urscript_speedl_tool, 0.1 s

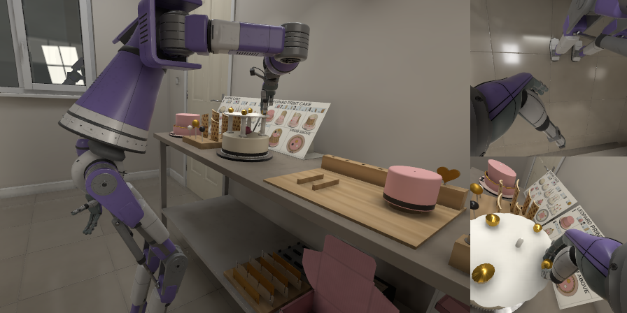R 137 66 1160, 0 100 -1, 7 1 100, 17, tips 14 31 124, 24 63 125, 6 63 125, -10 42 57. L -600 545 941, -22 40 -89, -25 -91 -35, 96, tips 15 12 123, 21 -106 124, 4 -106 125, -13 -107 122. Base. Camera 1079, 1 24 97, 100 -6 0

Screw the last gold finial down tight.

speedl(in_tool([0.004, 0.001, -0.001, -0.02, 0.03, 1.70]), a=5) # right
rq_move(249) # right
set_thumb([0.004, 0.037, -0.019]) # right
set_index([-0.003, -0.022, -0.014]) # right
set_middle([0.001, -0.020, -0.009]) # right
set_ring([0.000, 0.010, -0.007]) # right
speedl(in_tool([0.000, 0.000, 0.000, 0.00, 0.00, 0.00]), a=5) # left
rq_move(0) # left
set_thumb([0.000, 0.000, 0.000]) # left
set_index([0.000, 0.000, 0.000]) # left
set_middle([0.000, 0.000, 0.000]) # left
set_ring([0.000, 0.000, 0.000]) # left
set_base([0.000, 0.000, 0.00])
